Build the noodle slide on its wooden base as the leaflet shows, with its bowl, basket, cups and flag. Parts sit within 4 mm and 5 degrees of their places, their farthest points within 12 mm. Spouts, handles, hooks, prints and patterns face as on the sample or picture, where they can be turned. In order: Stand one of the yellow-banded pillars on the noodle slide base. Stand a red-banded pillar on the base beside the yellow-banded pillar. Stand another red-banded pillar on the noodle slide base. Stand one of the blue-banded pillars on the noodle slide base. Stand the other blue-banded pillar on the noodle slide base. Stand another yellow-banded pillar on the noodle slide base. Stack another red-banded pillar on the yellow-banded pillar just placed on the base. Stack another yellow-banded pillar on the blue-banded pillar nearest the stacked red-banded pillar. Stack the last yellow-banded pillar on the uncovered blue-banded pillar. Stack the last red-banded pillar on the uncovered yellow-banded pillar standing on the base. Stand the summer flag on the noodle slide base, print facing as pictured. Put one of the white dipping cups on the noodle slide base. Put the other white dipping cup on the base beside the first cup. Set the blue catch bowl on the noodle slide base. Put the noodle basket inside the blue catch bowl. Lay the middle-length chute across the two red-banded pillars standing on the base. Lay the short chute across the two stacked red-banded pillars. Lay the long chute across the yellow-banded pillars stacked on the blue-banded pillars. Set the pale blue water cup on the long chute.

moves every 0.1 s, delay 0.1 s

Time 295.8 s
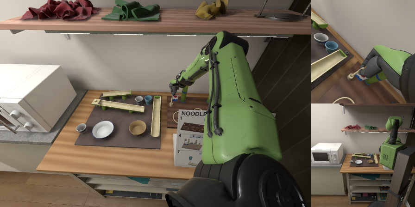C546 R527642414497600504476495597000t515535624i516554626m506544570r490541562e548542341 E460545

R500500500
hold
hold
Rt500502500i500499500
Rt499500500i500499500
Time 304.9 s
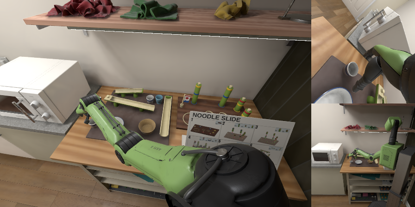C546 R404649369507594534403499523096t515488623i524606624m507606626r490540566e478610301 E460545

hold
R497503498500499500500t500512502i500493502m500493500
R495507497t500517501i500488501m500488499
R496509498500499499500t500516501i500488501m500489500
R498510499t500504500i500490499m500488500
R499506499500500500500t499503500i500497499m500495500
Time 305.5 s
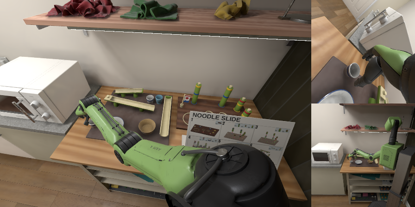C546 R403652368507594533402500521077t516503624i523594626m506596625r490540566e477609301 E460545

Ri500496500m500495500
Rt500506500i500499500m500501500
Rt500505500m500499500r500500498
R500501500t500502500i500498500m500499500r500500501
R501508501t500498500m500497500r500500501
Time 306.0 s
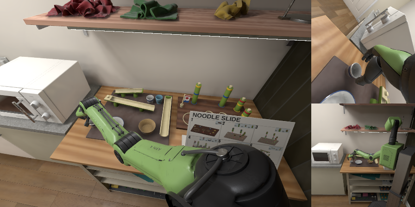C546 R403653368507594533402500521066t515509624i523589625m506590625r490540565e477609301 E460545

R501515501500501500500m500498500
R500517500
R500515500
R500512500
R500509500
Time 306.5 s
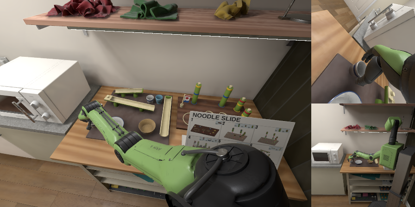C546 R403661368507594533402500522067t515506624i523587625m506588625r490540566e477609301 E460545

R500505500
hold
R500500500
hold
Rt500504500i500496500m500496500
Rt500512500i500488500m500488500
Ri500488500m500488500
